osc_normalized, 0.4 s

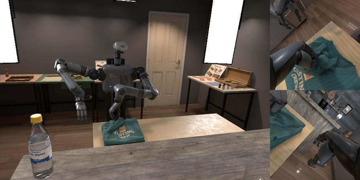R 492 -310 136, 24 3 -97, 96 10 24, 62, tips 17 8 123, 27 86 125, 6 86 125, -16 86 121. L 492 -58 133, 0 40 -92, 0 92 40, 0, tips 16 -45 121, 24 -57 125, 6 -56 125, -13 -50 120. Base. Camera 1736 -238 729, -93 23 -28, 23 97 3

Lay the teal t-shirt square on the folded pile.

[0.000, 0.000, 0.000, 0.000, 0.000, 0.000, -0.30, 0.000, 0.000, 0.000, 0.000, 0.000, 0.000, 0.000, 0.000, 0.000, 0.000, 0.000, 0.000, -0.072, -0.149, -0.048, 0.061, -0.003, 0.002, 1.00, 0.000, 0.000, 0.000, 0.000, 0.000, 0.000, 0.000, 0.000, 0.000, 0.000, 0.000, 0.000, 0.000, 0.000, 0.000]
